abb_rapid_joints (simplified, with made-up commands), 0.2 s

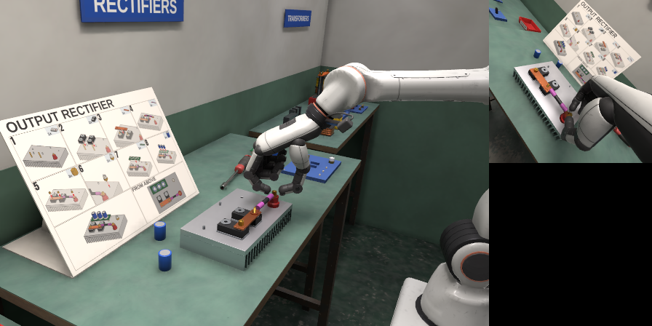R joints -14 -21 117 -7 55 -27, 487 152 74, 1 -1 -100, 91 41 0, 5, tips 24 48 155, 25 85 157, 9 61 105, -14 57 94, -31 56 83. Torso joints 256. Base. Camera 155 950 476, 43 -83 -36, -88 -48 6
MoveAbsJ [-14.5,-21.1,117.4,-7.5,54.7,-27.3], v10, fine, tool0;
g_MoveTo 4.5;
Set_thumb [24.4,47.6,154.8];
Set_index [25.1,85.4,156.9];
Set_middle [8.6,61.4,104.8];
Set_ring [-14.2,56.9,93.8];
Set_little [-30.7,56.4,83.0];
Set_torso [256.3];
Set_base [0.0,0.0,0.0];

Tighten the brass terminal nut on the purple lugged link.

MoveAbsJ [-13.7,-20.8,117.2,-5.3,55.2,-30.3], v50, fine, tool0;
g_MoveTo 4.3;
Set_thumb [24.5,47.7,154.8];
Set_index [25.4,84.6,156.7];
Set_middle [8.3,61.7,105.1];
Set_ring [-14.3,57.4,93.3];
Set_little [-30.5,56.4,83.8];
